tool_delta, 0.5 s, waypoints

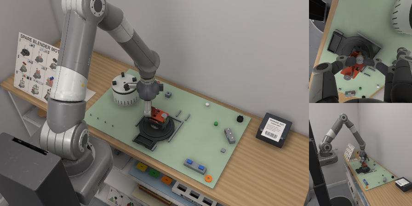R -47 1077 973, 0 100 -1, 7 1 100, 17, tips 0 -23 157, 30 109 169, 0 17 159, -30 108 169. Base. Camera 1197, -2 73 68, 100 2 0

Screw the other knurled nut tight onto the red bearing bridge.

R499500501500501622485t500508497i500498502m500488494r500490506 B500500500
